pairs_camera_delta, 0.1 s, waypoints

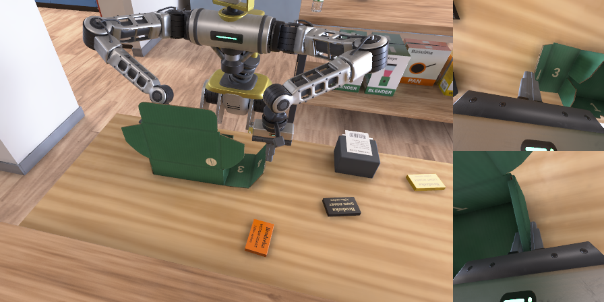R -226 18 988, -9 94 32, -98 -15 15, 9. L 132 17 890, 0 73 68, -98 -14 15, 0. Base. Camera 711, 0 -73 -68

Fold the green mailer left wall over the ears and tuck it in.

R: position x=+1 y=+4 z=+1 rotation rx=-0.5 ry=-0.1 rz=+0.2 grip=-1 | L: position x=+19 y=+7 z=+2 rotation rx=+0.3 ry=-1.1 rz=-0.9 | base forward=+0 left=+0 turn_left=+0.0
